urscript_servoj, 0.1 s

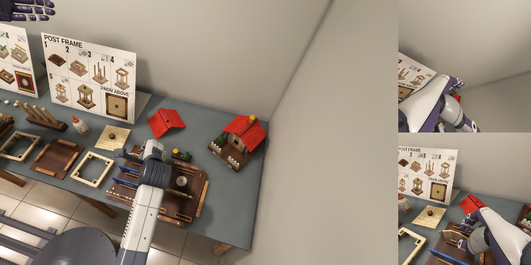R joints 13 37 -17 100 65 -59 13, 526 -189 98, -13 53 -84, 97 24 0, 19, tips 16 30 125, 23 63 125, 7 64 126, -9 40 66, -21 39 59. L joints 51 25 -20 123 52 -71 119, 547 37 542, 18 -98 1, -93 -17 33, 96, tips 15 12 123, 21 -106 124, 4 -106 125, -13 -107 122, -28 -104 102. Torso joints 770. Base. Camera 328 -521 766, 49 26 -83, 51 -86 3
servoj([0.2292, 0.6499, -0.2945, 1.7539, 1.1390, -1.0368, 0.2226]) # right
rq_move(205) # right
set_thumb([0.016, 0.030, 0.125]) # right
set_index([0.023, 0.063, 0.125]) # right
set_middle([0.007, 0.064, 0.126]) # right
set_ring([-0.009, 0.040, 0.066]) # right
set_little([-0.021, 0.039, 0.059]) # right
servoj([0.8981, 0.4376, -0.3505, 2.1438, 0.9098, -1.2454, 2.0778]) # left
rq_move(0) # left
set_thumb([0.015, 0.012, 0.123]) # left
set_index([0.021, -0.106, 0.124]) # left
set_middle([0.004, -0.106, 0.125]) # left
set_ring([-0.013, -0.107, 0.122]) # left
set_little([-0.028, -0.104, 0.102]) # left
set_torso([0.770])
set_base([0.000, 0.000, 0.0000])

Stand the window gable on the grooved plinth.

servoj([0.2132, 0.6338, -0.3045, 1.7129, 1.1394, -1.0010, 0.1787]) # right
rq_move(231) # right
set_thumb([0.015, 0.035, 0.124]) # right
set_index([0.024, 0.059, 0.125]) # right
set_middle([0.007, 0.058, 0.126]) # right
set_ring([-0.009, 0.040, 0.065]) # right
set_little([-0.022, 0.039, 0.059]) # right
set_base([0.000, 0.000, 0.0003])
